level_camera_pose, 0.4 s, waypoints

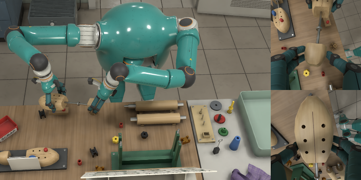R -285 1278 998, 21 98 -6, 28 0 96, 69, tips 0 -45 145, 12 43 147, -12 39 146. L -116 1226 946, -43 90 2, 22 8 97, 45, tips 0 31 146, 12 -32 147, -12 -30 146. Base. Camera 1408, 4 77 64, 100 -5 0
R429820499521598494528500596069t500500500i500500500m500500500 L471807487457590502522508597045t500500500i500500500m500500500 B500500500

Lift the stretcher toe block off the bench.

R429819499521598494528500596054t500531494i500475496m500475495 L470807487457590502522509597029t500491498i500509498m500504499
